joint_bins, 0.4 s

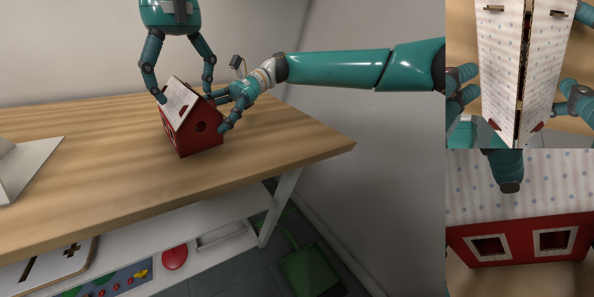R joints 39 55 -23 85 127 -70 6, 469 -183 42, -1 94 -34, 100 -2 -8, 126, tips 0 -78 144, 12 78 144, -12 78 144. L joints 109 12 -71 67 -95 91 -12, 471 -140 111, -1 0 -100, 1 -100 0, 79, tips 0 49 145, 12 -48 147, -12 -48 146. Torso joints 422. Base. Head -32 39. Camera 174 -45 205, 66 -41 -63, -53 -85 0

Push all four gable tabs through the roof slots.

123 143 143 116 141 105 121 255 128 119 121 128 137 121 128 137 121 139 149 140 151 142 145 134 153 128 128 128 128 128 128 128 129 128 128 128 128 128 128 128
